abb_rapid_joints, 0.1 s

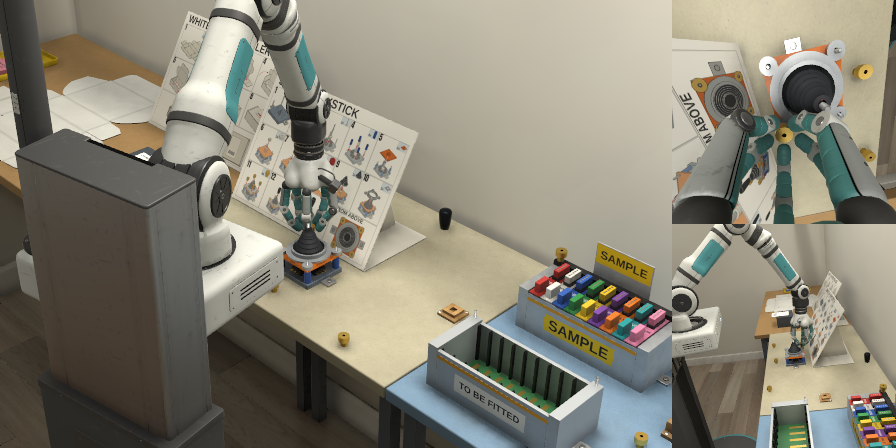R joints -16 41 107 -3 37 -85, 528 123 881, -8 -6 -99, -24 97 -4, 27, tips 0 -21 146, 20 -5 146, 13 17 147, -13 18 147, -20 -6 146. Torso joints 746. Base. Camera -980 -1042 2034, 69 50 -52, 59 -81 0
MoveAbsJ [-15.6,40.8,107.4,-3.2,37.3,-85.4], vmax, fine, tool0;
g_MoveTo 27.2;
Set_thumb [0.0,-21.2,146.5];
Set_index [19.7,-5.5,146.3];
Set_middle [12.9,17.4,146.7];
Set_ring [-12.9,17.8,146.7];
Set_little [-20.1,-6.3,146.3];
Set_torso [746.0];
Set_base [0.0,0.0,0.0];

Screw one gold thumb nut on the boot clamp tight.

MoveAbsJ [-15.6,41.3,107.3,-3.1,37.0,-94.5], vmax, fine, tool0;
g_MoveTo 27.6;
Set_thumb [0.0,-20.9,146.8];
Set_index [20.3,-6.9,146.7];
Set_middle [13.0,17.9,146.5];
Set_ring [-12.9,17.5,146.6];
Set_little [-19.8,-6.5,145.8];
Set_base [0.0,0.1,0.0];
